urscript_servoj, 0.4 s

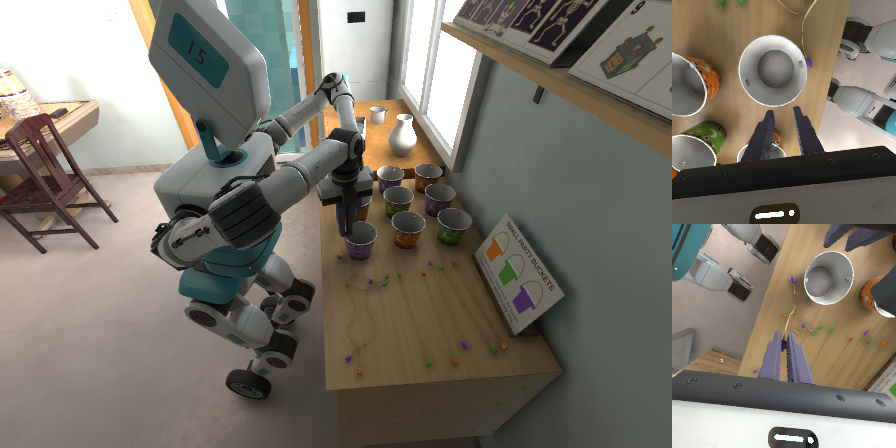R joints 128 17 -104 98 -54 84 -46, 385 -30 235, 0 0 -100, 86 50 0, 10. L joints 123 40 -115 120 -68 79 12, 366 164 137, -2 4 -100, -87 -50 0, 32. Torso joints 266. Base. Camera 507 -621 799, -18 72 -67, 98 21 -4
servoj([2.2371, 0.3008, -1.8224, 1.7181, -0.9442, 1.4654, -0.7960]) # right
rq_move(235) # right
servoj([2.1516, 0.6936, -2.0092, 2.0918, -1.1946, 1.3747, 0.2066]) # left
rq_move(191) # left
set_torso([0.266])
set_base([0.000, 0.000, 0.0000])

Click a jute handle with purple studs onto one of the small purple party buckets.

servoj([2.1423, 0.5394, -1.9538, 1.7420, -1.1024, 1.4378, -1.0217]) # right
rq_move(255) # right
servoj([2.1536, 0.6946, -2.0083, 2.0920, -1.1928, 1.3767, 0.2059]) # left
set_torso([0.265])
set_base([0.000, 0.000, -0.0001])
